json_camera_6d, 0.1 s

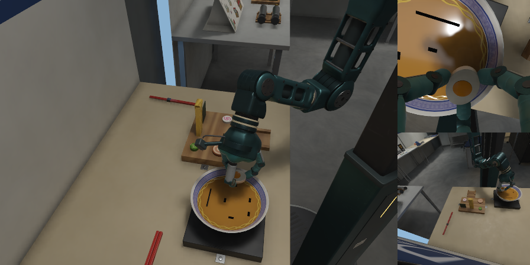R 97 108 743, 2 72 69, 45 -62 64, 37, tips 0 -26 152, 23 13 152, -24 14 152. Base. Camera 729, -2 -73 -69
{"arm": {"position": [0.097, 0.108, 0.743], "rotation": [-0.895, -0.297, 0.334, 0.446, -0.623, 0.642], "gripper": 0.037, "thumb": [0.000, -0.026, 0.152], "index": [0.023, 0.013, 0.152], "middle": [-0.024, 0.014, 0.152]}, "base": [0.000, 0.000, 0.000]}

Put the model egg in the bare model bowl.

{"arm": {"position": [0.097, 0.116, 0.749], "rotation": [-0.885, -0.305, 0.351, 0.464, -0.616, 0.637], "gripper": 0.022, "thumb": [0.000, -0.013, 0.146], "index": [0.010, 0.001, 0.145], "middle": [-0.011, 0.002, 0.145]}, "base": [0.000, 0.000, 0.000]}
